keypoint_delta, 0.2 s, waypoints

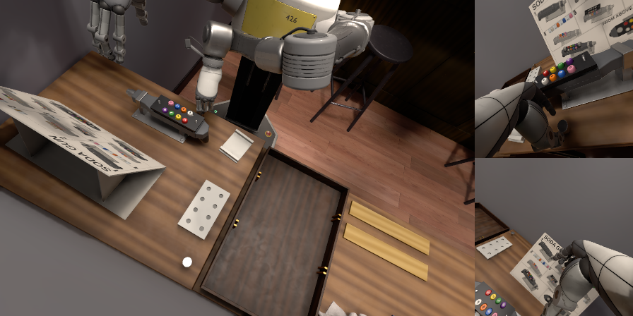R -152 392 449, 0 100 0, -35 0 -94, 104, tips 9 -10 133, 25 112 135, 7 113 135, -11 113 131. L 9 707 528, 0 100 0, 9 0 100, 21, tips 14 -24 134, 16 -77 135, 7 -47 80, -11 -44 71. Base. Camera 766, 17 89 42, 98 -19 0

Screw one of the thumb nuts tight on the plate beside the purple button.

R500500500499500499499500499 L498527499500500505499500496t500502500i500499500m500500501r500500501 B499500500
